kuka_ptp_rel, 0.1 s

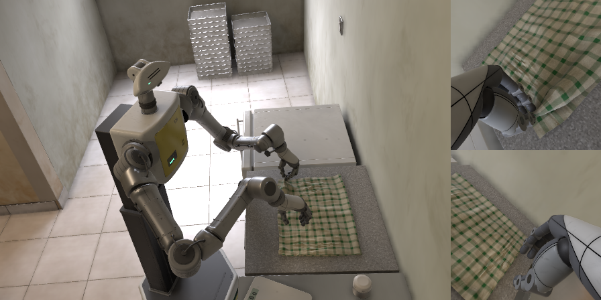R joints 52 47 -52 118 45 -75 47, 640 -113 201, 0 0 -100, 89 46 0, 38, tips 14 24 134, 25 78 135, 6 78 135, -11 78 131. L joints 10 27 -18 123 19 -101 32, 513 275 47, -24 0 -97, -97 0 24, 2, tips 17 -42 133, 25 -60 136, 7 -61 136, -11 -62 132. Torso joints 836. Camera 874 -1116 1367, -33 71 -62, 93 34 -11

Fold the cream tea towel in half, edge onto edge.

R: GRIP(38.3)
L: PTP_REL {A1 0.10, A2 0.06, A3 0.11, A4 -0.12, A5 0.13, A6 0.02, A7 -0.07}
L: GRIP(20.3)
